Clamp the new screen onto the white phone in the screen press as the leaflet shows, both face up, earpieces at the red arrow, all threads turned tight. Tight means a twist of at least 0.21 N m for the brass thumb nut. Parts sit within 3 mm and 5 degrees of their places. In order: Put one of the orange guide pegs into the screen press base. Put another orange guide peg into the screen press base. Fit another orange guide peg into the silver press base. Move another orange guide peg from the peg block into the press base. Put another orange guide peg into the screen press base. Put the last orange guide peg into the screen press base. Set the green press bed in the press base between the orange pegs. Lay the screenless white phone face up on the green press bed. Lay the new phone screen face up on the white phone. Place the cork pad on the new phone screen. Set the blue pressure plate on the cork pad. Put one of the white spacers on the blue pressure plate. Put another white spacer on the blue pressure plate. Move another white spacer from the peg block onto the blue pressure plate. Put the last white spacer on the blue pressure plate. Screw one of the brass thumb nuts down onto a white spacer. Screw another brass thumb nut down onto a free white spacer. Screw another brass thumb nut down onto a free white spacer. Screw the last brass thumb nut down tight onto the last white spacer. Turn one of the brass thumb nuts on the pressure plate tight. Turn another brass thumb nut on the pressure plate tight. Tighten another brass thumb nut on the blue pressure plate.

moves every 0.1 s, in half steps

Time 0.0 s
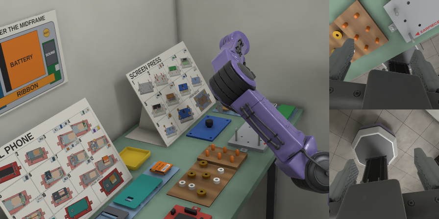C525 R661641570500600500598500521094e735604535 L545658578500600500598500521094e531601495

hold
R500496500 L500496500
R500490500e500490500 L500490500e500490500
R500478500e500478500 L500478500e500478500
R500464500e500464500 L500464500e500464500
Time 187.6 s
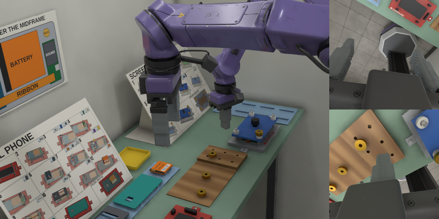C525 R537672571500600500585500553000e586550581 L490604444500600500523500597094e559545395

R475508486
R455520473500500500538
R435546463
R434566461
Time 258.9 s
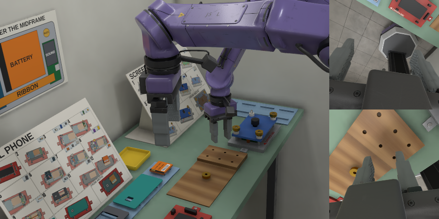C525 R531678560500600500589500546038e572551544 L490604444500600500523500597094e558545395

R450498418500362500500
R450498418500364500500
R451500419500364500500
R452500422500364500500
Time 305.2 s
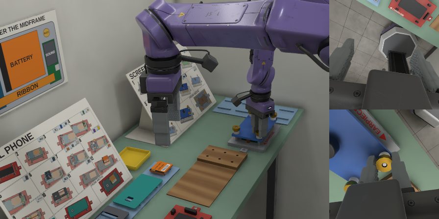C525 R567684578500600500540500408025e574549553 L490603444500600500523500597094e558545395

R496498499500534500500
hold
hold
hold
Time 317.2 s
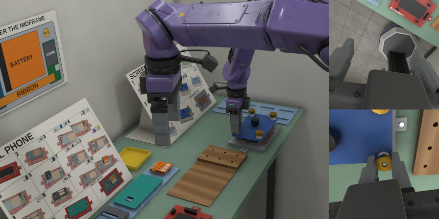C525 R549684589500600500458500409025e567558548 L490603444500600500523500597094e558545395

R497500500500518500500
R497500500500520500500
R497500500500516500500
hold
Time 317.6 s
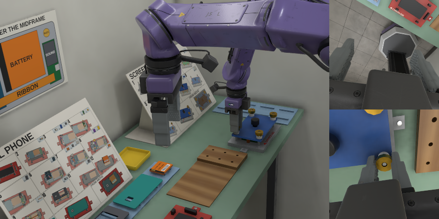C525 R549684589500600500450500413025e567558548 L490603444500600500523500597094e558545395

hold
hold
hold
R500500500500500500500
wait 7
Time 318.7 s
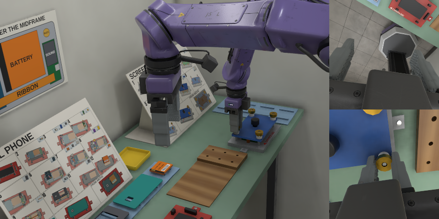C525 R549684589500600500450500414025e567558548 L490604444500600500523500597094e558545395

R500500500500500500513
hold
hold
hold
R500494500
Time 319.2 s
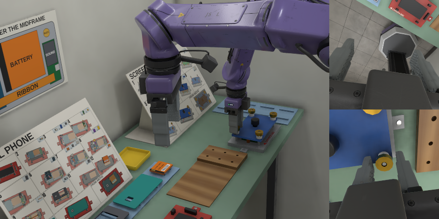C525 R548684589500600500450500414038e567558548 L490604444500600500523500597094e558545395

R500476500
R500450500
R505416504
R512396507500492500500e553430478
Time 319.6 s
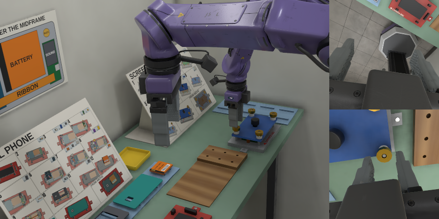C525 R549676589500600500450500414038e569554545 L490604444500600500523500597094e558545395

R526412515500460500500
R540442521500422500500
R552474530500392500500
R561490535500374500500
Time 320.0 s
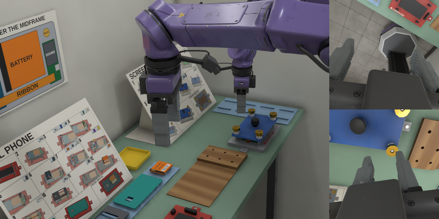C525 R555667592500600500488500401038e577544548 L490604444500600500523500597094e558545395

R566498539501368498500
R571500539501366498500e550472576
R571500539501366498500e552476576
R572500538501366498500
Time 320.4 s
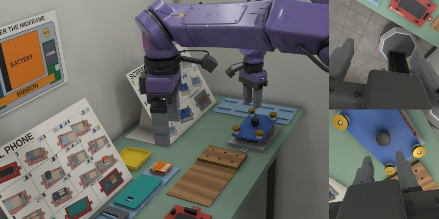C525 R566666598500600500556500417038e585539560 L490604444500600500523500597094e558545395

R571500539501364498500
R571500539501364498500
R571500539501364498500
R569502538501366498500
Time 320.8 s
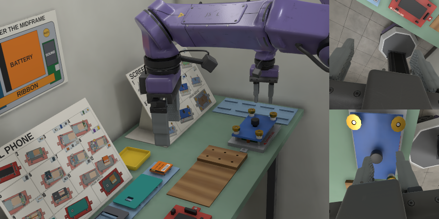C525 R577666605500600500597500477038e596536572 L490604444500600500523500597094e558545395

R564506535501370498500
R555520530500382497500
R541556522500416497500
R528590516
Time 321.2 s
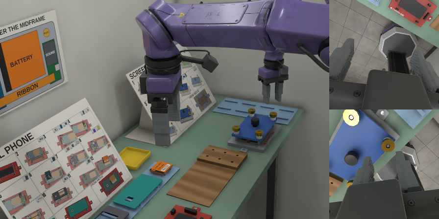C525 R585671609500600500594500535038e605537582 L490603444500600500523500597094e558545395

R515598509500482500500
R506584505
R503554502
hold
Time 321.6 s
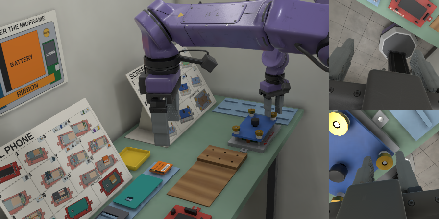C525 R586684610500600500592500539038e601547592 L490604444500600500523500597094e558545395

hold
hold
hold
R500500500500500500462
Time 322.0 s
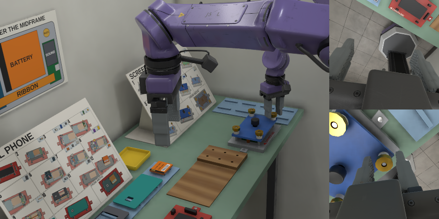C525 R586684610500600500592500539036e600548592 L490604444500600500523500597094e558545395

hold
R501500498
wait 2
R501500498500526500500
R501500498500566500500
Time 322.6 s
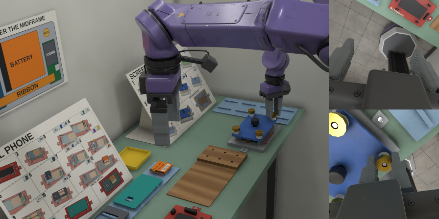C525 R586684610500600500593500537025e600548592 L490604444500600500523500597094e558545395

R501500498500602500500
R501500498500622500500
R501500498500632500500
R501500498500636500500
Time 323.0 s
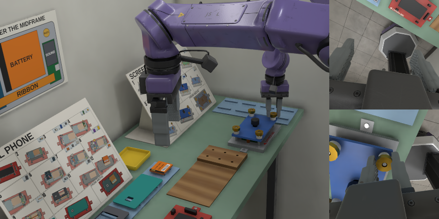C525 R586684610500600500598500479025e597548590 L490604444500600500523500597094e558545395

R500500500499636502500
R498500499499636502500
R498500499499636502500
R498500499499636502500
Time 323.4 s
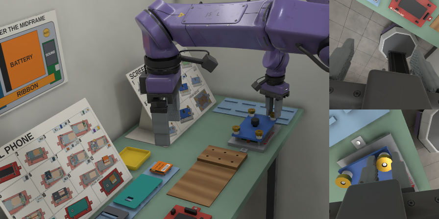C525 R586684610500600500558500418025e592549587 L490603444500600500523500597094e558545395

R498500499499636502500
R498500499500636500500
R498500499500622500500
R497500500500602500500
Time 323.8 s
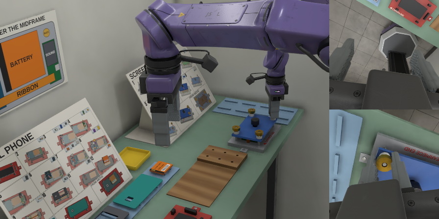C525 R586684610500600500489500401025e587550583 L490603444500600500523500597094e558545395

R497500500500578500500
R499500502500554500500
R499500502500534500500
hold
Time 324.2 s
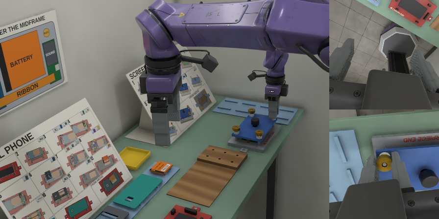C525 R586684610500600500454500411025e584550581 L490603444500600500523500597094e558545395

hold
hold
hold
R499500502500504500500
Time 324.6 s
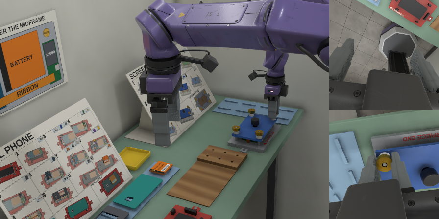C525 R586684610500600500451500413025e584551580 L490603444500600500523500597094e558545395

R499500502500522500500
R499500502500540500500
R499500502502544501500
R499500502502538501500
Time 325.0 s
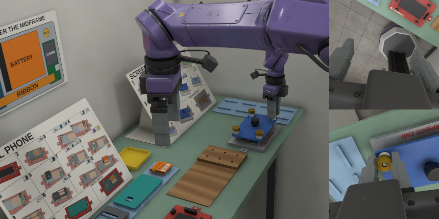C525 R586684610500600500437500423025e583551580 L490604444500600500523500597094e558545395

hold
hold
R499500502500506500500
hold
hold
